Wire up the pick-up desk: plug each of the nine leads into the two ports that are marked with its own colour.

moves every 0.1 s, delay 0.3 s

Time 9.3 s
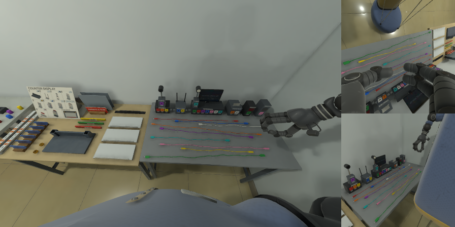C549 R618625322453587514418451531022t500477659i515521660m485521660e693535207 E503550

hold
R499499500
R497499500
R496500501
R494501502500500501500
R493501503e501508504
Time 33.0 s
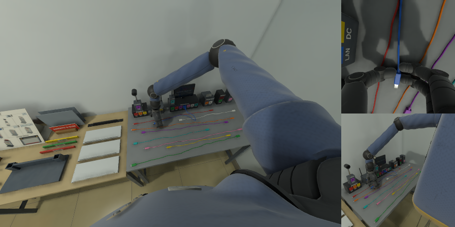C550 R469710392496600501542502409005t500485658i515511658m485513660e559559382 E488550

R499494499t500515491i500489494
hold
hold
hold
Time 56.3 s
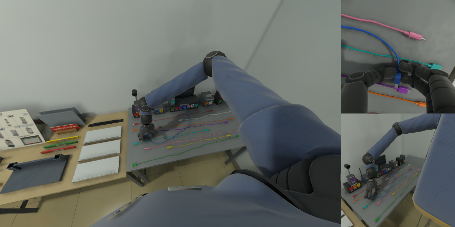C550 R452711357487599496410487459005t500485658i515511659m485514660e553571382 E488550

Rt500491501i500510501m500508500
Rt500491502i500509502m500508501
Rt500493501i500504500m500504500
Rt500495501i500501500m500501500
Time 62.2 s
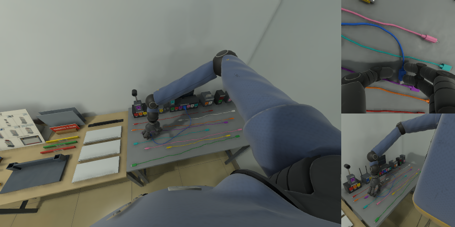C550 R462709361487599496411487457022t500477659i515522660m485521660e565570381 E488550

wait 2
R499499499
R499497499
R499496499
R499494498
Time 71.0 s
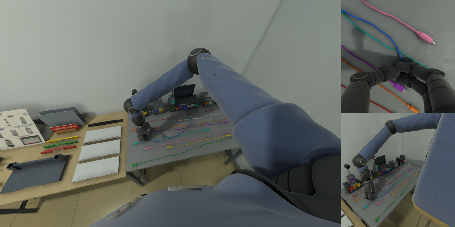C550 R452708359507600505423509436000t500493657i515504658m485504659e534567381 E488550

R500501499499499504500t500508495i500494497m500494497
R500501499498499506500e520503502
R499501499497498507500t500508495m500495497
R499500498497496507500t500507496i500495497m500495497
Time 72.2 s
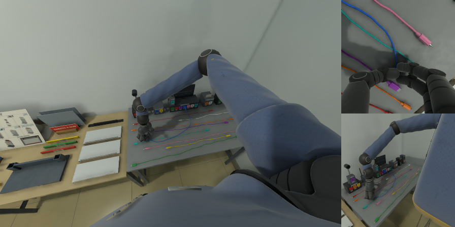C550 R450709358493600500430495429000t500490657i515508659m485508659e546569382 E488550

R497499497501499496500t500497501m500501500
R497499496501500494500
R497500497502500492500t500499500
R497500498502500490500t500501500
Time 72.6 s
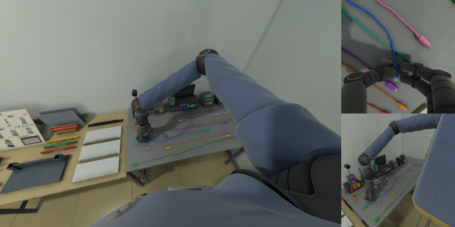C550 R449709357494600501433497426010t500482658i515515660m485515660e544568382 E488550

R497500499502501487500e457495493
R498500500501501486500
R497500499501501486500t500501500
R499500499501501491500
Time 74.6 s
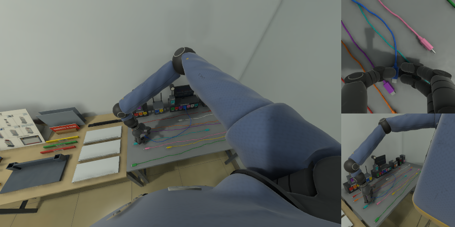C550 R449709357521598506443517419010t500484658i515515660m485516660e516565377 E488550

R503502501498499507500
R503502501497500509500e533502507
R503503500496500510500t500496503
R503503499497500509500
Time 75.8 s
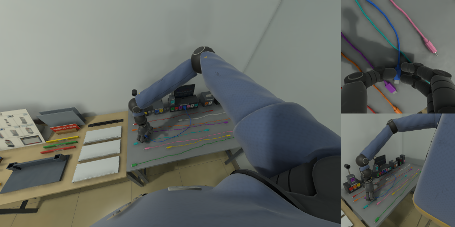C550 R450710358500600500445500417009t500485656i515515660m485516660e538566382 E488550

R501504500t500488508
R502505500
Rt500488508
R501507499501501500500t500489508
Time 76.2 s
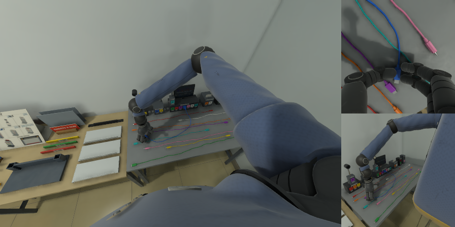C550 R450710358500600501445500417009t500484657i515516660m485516660e538566382 E488550

R499505498502502500500t500505499i500496500m500495500
R499504498t500510497i500495500
R499505497t500510497i500495500m500495500
Rt500502498i500495500m500499500
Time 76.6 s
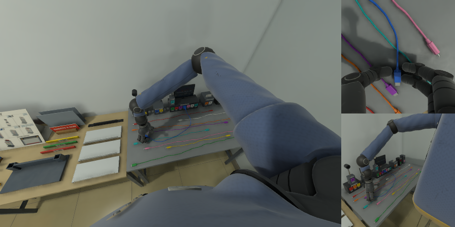C550 R451711358500600501444501417021t500474663i515518660m485518660e539566381 E488550

R499502498500500501500t500499499i500495500
Ri500495500
Ri500495500
Ri500495500
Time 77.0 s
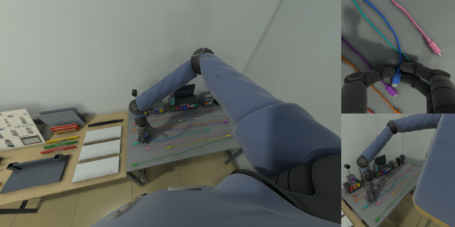C550 R451712358500600502443502418010t500481660i515514660m485514661e538567381 E488550

Ri500495500
Rt500505498i500497499m500497499
Rt500514493i500492495m500490495
Rt500521488i500486491m500484491
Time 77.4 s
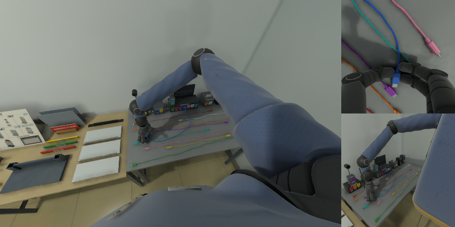C550 R451712358499600502443501418010t500480659i515510660m485514660e539568382 E488550

Rt500522487i500484490m500483490
hold
hold
R500497500
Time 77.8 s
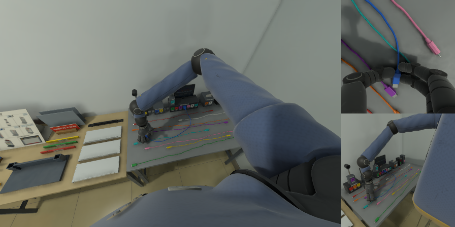C550 R451712358499600502444501417007t500482658i515509659m485513659e539568381 E488550

R501492501501501500500m500482491
R502479503500505500500t500519488i500485491m500483491
R504467506499509501500t500516491i500487493m500486493e516481503
R509461515499515502500e528476504
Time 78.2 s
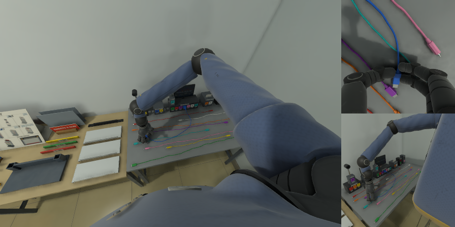C550 R451712358499600502443501418006t500483658i515509659m485513659e539568381 E488550

R515463526498519503500t500517489i500486492m500484492
R523474540498523504500t500516491i500487493m500486493
R530487552498526505500t500518489i500485492m500484492
R533498559499527506500t500516491i500487493m500486493e556505497
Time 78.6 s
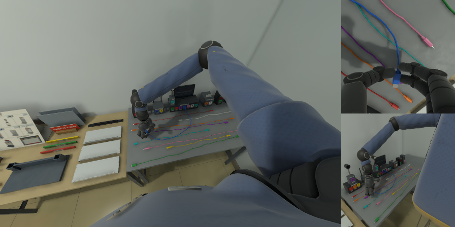C550 R454699363497600502431499428006t500483658i515509659m485513660e546560383 E488550

R530503557499524505500
R520506550500518504500t500518489i500485491m500484491
R511509541501511502500t500520487i500483490m500482490
R503512531501505501500t500518489i500485491m500484491
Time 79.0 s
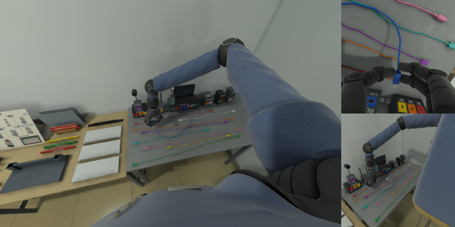C550 R466694385490600501410492457006t500483658i515509660m485513660e567557382 E488550

R498512525t500520487i500484490m500482490e494508500
R497509517t500518489i500485492m500484492
R498505510t500516491i500487493m500486493
R498503503
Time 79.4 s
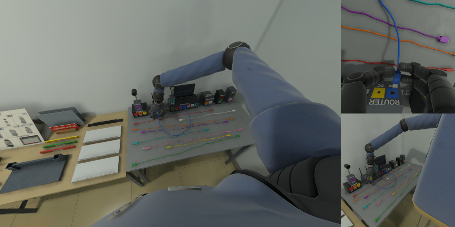C550 R470698401487599502405489471006t500483658i515509660m485513660e575561381 E488550

Rt500515491
hold
hold
hold
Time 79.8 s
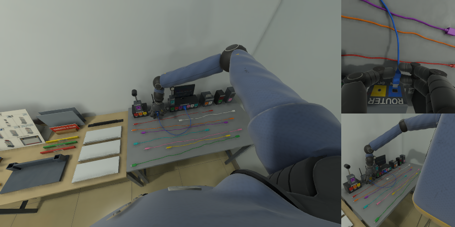C550 R470702405487599503405489470006t500483658i515509660m485513660e573564381 E488550

R499498503500499501500
R498497506
R497498507499499501500
R497499506
R498500505
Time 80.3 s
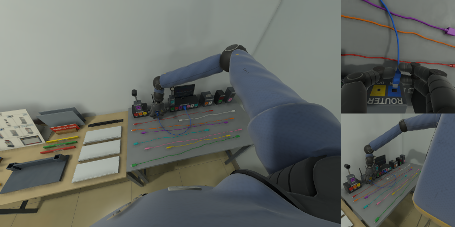C550 R470702406487599503405488470006t500483658i515509660m485513660e574564381 E488550

R498499504
hold
Rt500516490
Rt500518489i500485491m500484491
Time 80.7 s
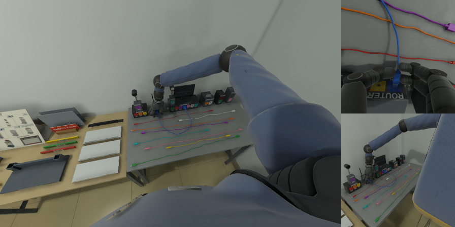C550 R469702409486599501406487469006t500483658i515509660m485513660e573564381 E488550

Rt500520487i500483490m500482490
Rt500521486
R499499503
R499499505t500521487
R498499507
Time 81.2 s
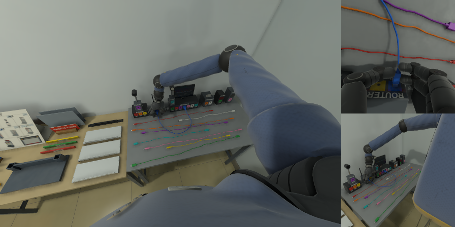C550 R469702409486599502406487469006t500483658i515509660m485513660e572564381 E488550

R498499507
R498498509
R498498510
hold
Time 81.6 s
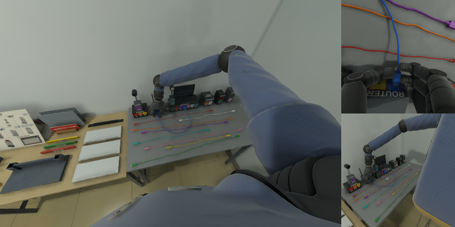C550 R468702411486599501406487469006t500483658i515509660m485513660e572565381 E488550

hold
R499498502
R499498500t500515491i500489493m500487493
R499499499t500503497i500502498m500499497
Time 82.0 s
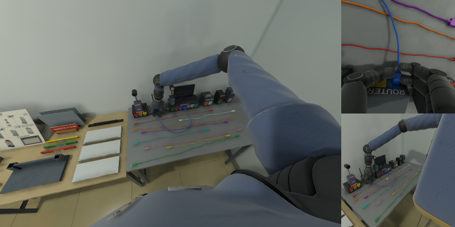C550 R468702412486599502406487469006t500483658i515509660m485513660e571565382 E488550

Rt500495501i500511500m500507500
Rt500494501i500512500m500508500
R499498499t500494501i500512501m500508501
Ri500505500m500504500
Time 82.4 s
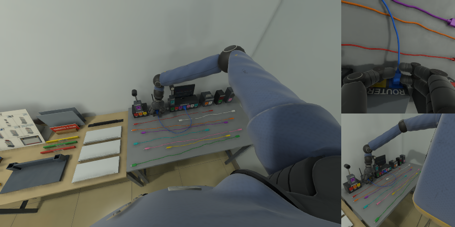C550 R468702412486599502406487469008t500482658i515511660m485515660e572565381 E488550

Rt500499500i500501500m500501500
hold
Rt500501500
R500496499
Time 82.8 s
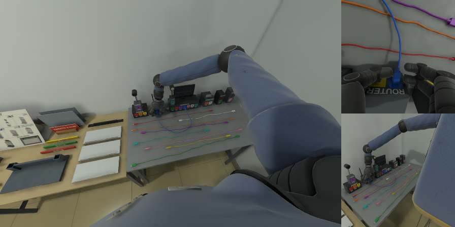C550 R468702412486599502406487469023t500476659i515522660m485522660e572565381 E488550

R500492498
R501486491501500499500
R503480479501500497500
R500478470501497496500e498483501
R492480465502491495500e487482502
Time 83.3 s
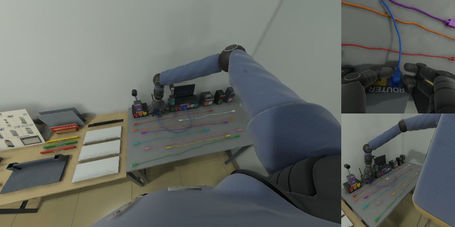C550 R469700411486599502406487469022t500477659i515522660m485522660e572564381 E488550

R480487467501482495500e473487503
R468494473501473496500e461491505
R460499479500467497500
R457498482500465498500e451491502
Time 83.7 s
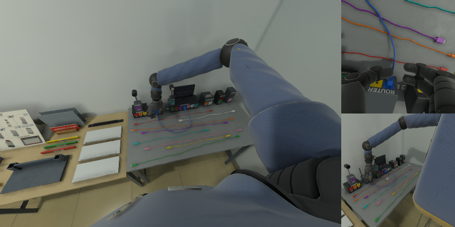C550 R467693399491600503408493461022t500477659i515521660m485522660e571559382 E488550

R458498483500466499500e452491499
R459501484501466499500e452492498
R460504488501466499500e450496495
R461509493501465499500e449498493
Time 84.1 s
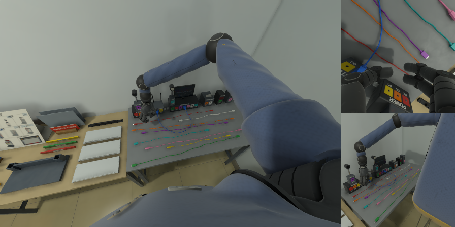C550 R452692391494600501436496423022t500477659i515521660m485522660e554553383 E488550

R462512498501466499500
R466516502502468499500
R472515505502473500500
R482513504501481500500
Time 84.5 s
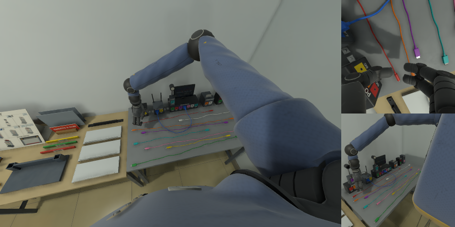C550 R435694387496600499481498402022t500477659i515521660m485522660e533549381 E488550

R491507503501489500500
hold
R499499500
hold
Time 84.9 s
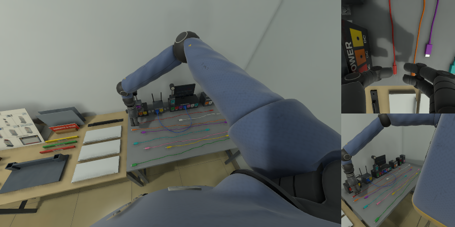C550 R426700389497600499515499401022t500477659i515521660m485522660e518550378 E488550

hold
R499510501502498502500
R498520502504496504500
R498525502504496504500
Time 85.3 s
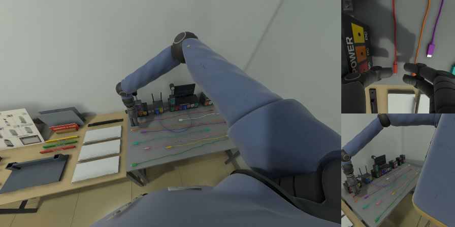C550 R425700389497600500517500401022t500477659i515521660m485522660e516551377 E488550

R499523504502498502500t500503500i500496500m500496500
R499516503t500504500i500495500m500495500
R499509502m500495500
R499504501t500503500i500495500m500495500
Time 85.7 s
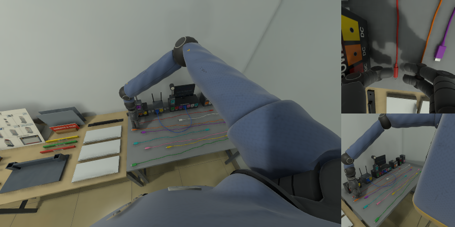C550 R424708390492600505521506403021t500479659i515521660m485522660e517555378 E488550

Rt500497500i500496501m500495500
Rm500495500
Ri500497501m500495500
Ri500497502m500495500
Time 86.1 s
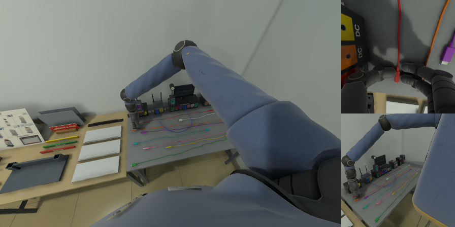C550 R424711391492600506522507403010t500484658i515516659m485516660e517558378 E488550

Ri500497502m500499500
Ri500497502m500501500
Ri500497502
Ri500497502
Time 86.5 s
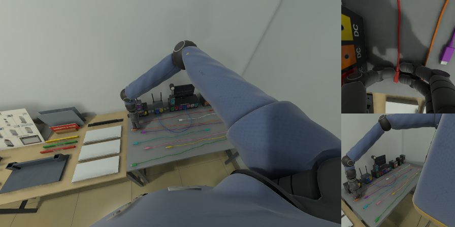C550 R424711391492600505522506403007t500482658i515511659m485511660e517559378 E488550

R499498502t500503499i500500501m500497499
R499494501500501501500
R500488499499508501500t500504499i500500499
R501482496499516500500i500498499m500496499e505496502
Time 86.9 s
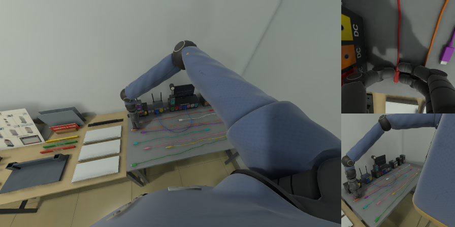C550 R424711391492600505522506403006t500482658i515508659m485512660e517559378 E488550

R501480492499525500500e506499502
R500482488499532500500e506505502
R501483488498535500500e506508502
R501484488498535500500e505507501
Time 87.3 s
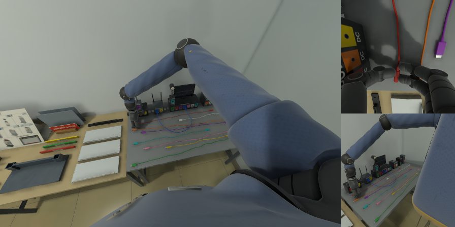C550 R425706389493600506506506400004t500484658i515510660m485511660e519557378 E488550

R501483491499535500500e506507501
R501487490498535500500e506512501
R501488492498535500500e507513501
R500486495499535500500e503508500
